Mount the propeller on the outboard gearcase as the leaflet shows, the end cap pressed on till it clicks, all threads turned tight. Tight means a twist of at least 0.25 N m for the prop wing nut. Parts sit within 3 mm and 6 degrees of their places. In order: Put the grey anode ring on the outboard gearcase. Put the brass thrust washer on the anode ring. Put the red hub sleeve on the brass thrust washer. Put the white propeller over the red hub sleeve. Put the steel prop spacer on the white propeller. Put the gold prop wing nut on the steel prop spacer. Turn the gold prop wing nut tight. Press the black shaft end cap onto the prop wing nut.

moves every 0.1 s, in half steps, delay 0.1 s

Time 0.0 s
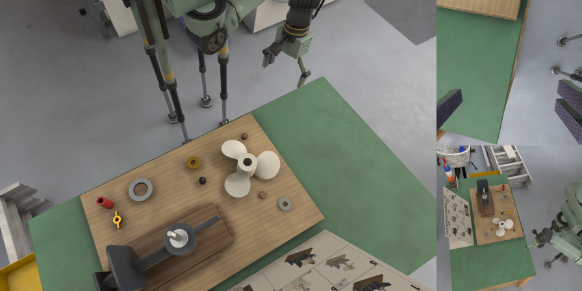C565 R548657381498599484436511576120e559629475

hold
R500494500
R500480500e500482500
R500464500e500464500
R500454500e500454500
R500462500e501460502
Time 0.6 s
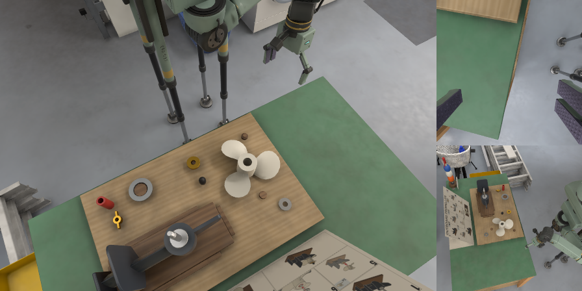C565 R548651381498599484436511576120e559623475

R500474500e501470502
hold
hold
hold
hold
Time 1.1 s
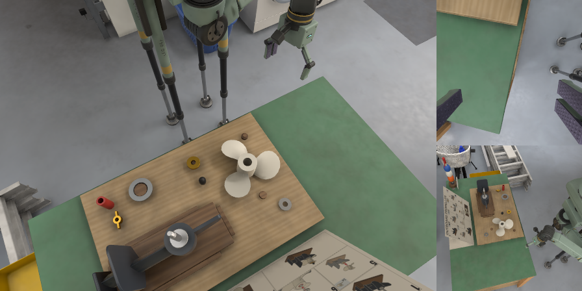C565 R548648381498599484436511576120e559620475

R500498500
B500499500
B500495500
B500488500
B500481500
B500474500
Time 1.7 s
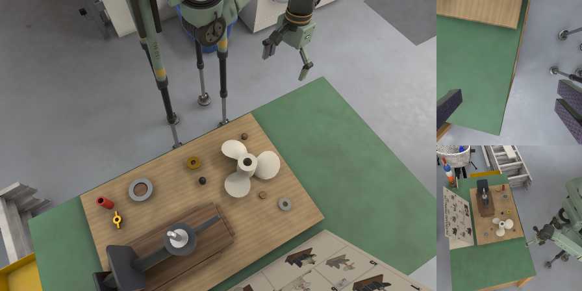C565 R544648379498599484436511576120e555619473

B500469500
B500465500
B500461500
B500458500
B500456500
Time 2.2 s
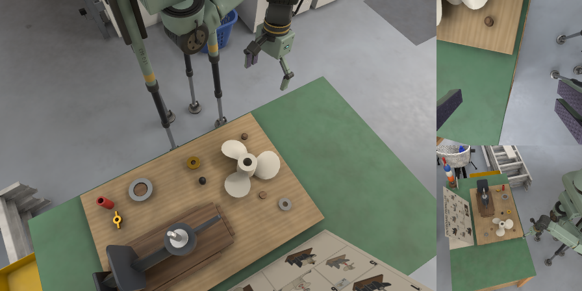C565 R531648371498599484436511576120e544619466

B500457500
B500457500
B500460500
B500462500
B500468500
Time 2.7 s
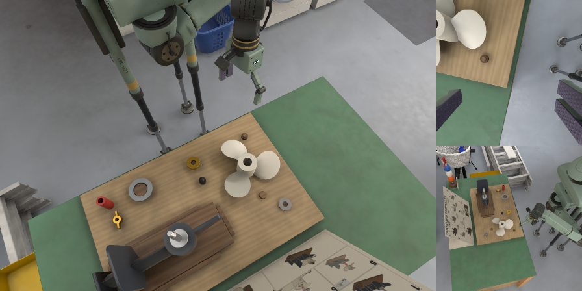C565 R512648360499599484436511576120e524619454

B500473500
B500478500
B500483500
B500491500
hold
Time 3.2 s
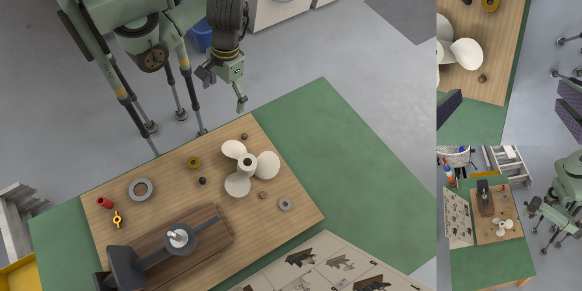C565 R501648353499599485436511576120e513619447

hold
hold
hold
hold
hold
R487502489497490499464
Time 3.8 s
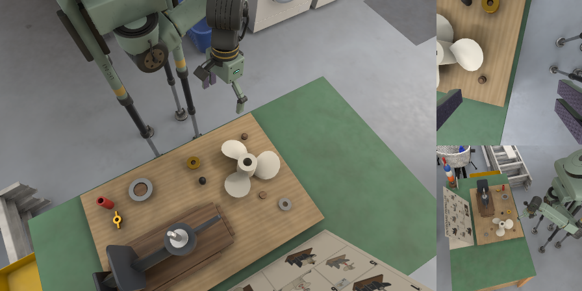C565 R501648354498599484436511576120e512619447

R474502475494480497500
R458504459489468497500
R448504448487460496500
R441504443482456496500e502460465
R437504440480454497500e521478444
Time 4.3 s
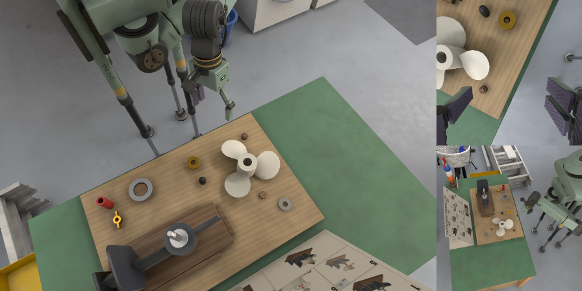C565 R491649343508597476418520554090e511610442

R437506440479454499500e531490430
R439506439478454500500e530486419
R437504440476456501500e525482413
R437504440476456501500e521478401
R440506441475458504500e512478397
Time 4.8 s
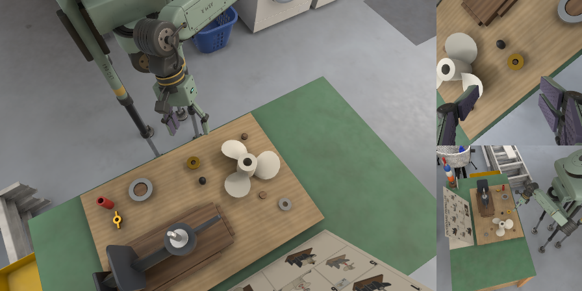C565 R477650329519592465405526517084e517606426

R439504439473456505500e506474386
R439504444473458505500e497474382
R438504442471458506500e488476373
R440504441470460507500e481482372
R440504441469460509500e471486371
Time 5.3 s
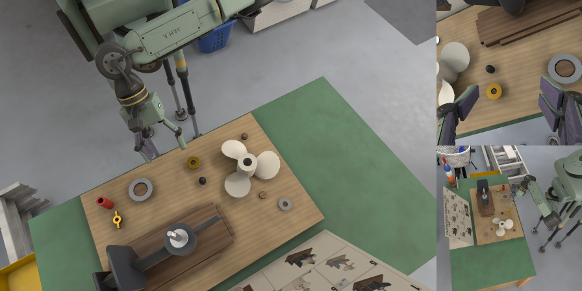C565 R462651314531583454406522475084e518599397

R438504442469462509500e463492368
R442506445469464509500e454502373
R447512451469466509500e456510385
R456520460473472509500e461520403
R473526474485484506500e477530426
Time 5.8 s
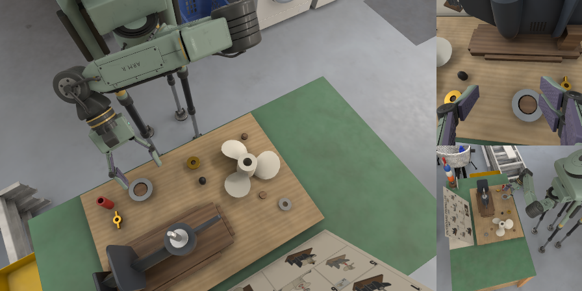C565 R447653300542573445418504443084e508598365

R486528487e490528455
R495520496
hold
hold
hold
R492524497
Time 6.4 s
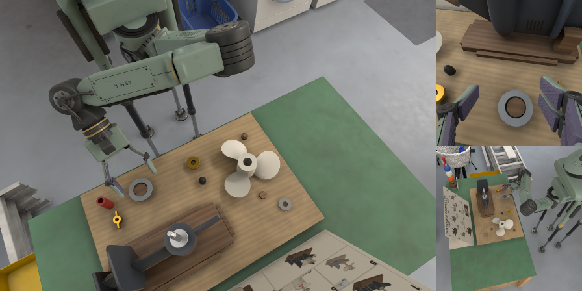C565 R444658298543571444421500439084e505602354

R484550495
R482568496499500498500
R487568498
R494550501
R498526501
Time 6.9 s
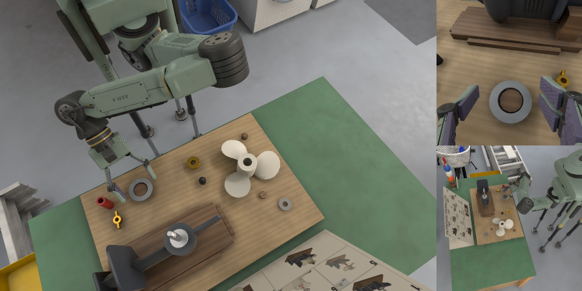C565 R442670297544570444421501439084e501605347

R498510501
hold
R500500500
R500500500500500500460
R500500500500500500460
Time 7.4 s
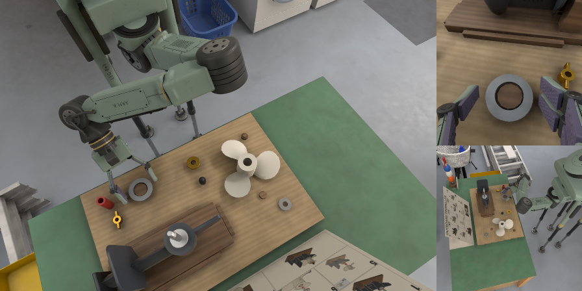C565 R441673297543570444421500439083e501606345

R500500500500500500460
R500500500500500500460
R500500500500500500460
R500500500500500500490
R500500500500500500490
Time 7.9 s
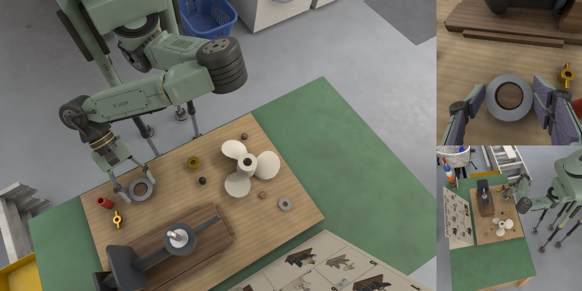C565 R441673297543570444421500439066e501606345

R500500500500500500490
hold
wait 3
R500484500
R502466499
R509438491500502500500
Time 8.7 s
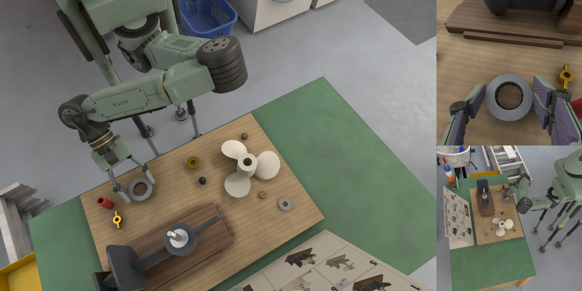C565 R441671297543570444421500439066e501606346

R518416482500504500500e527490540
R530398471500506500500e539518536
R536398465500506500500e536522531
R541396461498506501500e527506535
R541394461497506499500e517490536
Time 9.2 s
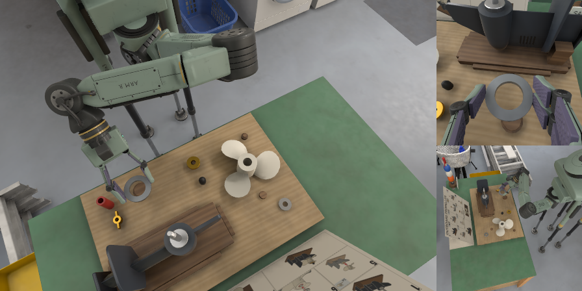C565 R448646290540571442418500443066e509606356

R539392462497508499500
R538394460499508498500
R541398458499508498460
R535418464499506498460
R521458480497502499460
